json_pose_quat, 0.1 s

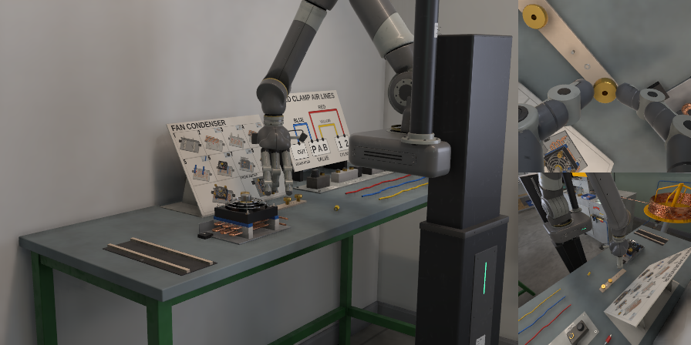R 447 147 92, 0 1 -100, -82 57 0, 20, tips 0 -23 176, 30 103 173, 0 21 178, -30 103 172. Base. Camera -866 1416 466, 72 -67 -18, -68 -73 0
{"arm": {"position": [0.447, 0.147, 0.092], "rotation": [0.002, -0.461, 0.887, 0.002], "gripper": 0.020, "thumb": [0.000, -0.023, 0.176], "index": [0.030, 0.103, 0.173], "middle": [0.000, 0.021, 0.178], "ring": [-0.030, 0.103, 0.172]}, "base": [0.000, 0.000, 0.000]}

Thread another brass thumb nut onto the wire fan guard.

{"arm": {"position": [0.418, 0.192, 0.115], "rotation": [-0.001, -0.539, 0.842, 0.002], "gripper": 0.005, "thumb": [0.000, -0.019, 0.175], "index": [0.030, 0.104, 0.172], "middle": [0.000, 0.016, 0.176]}}
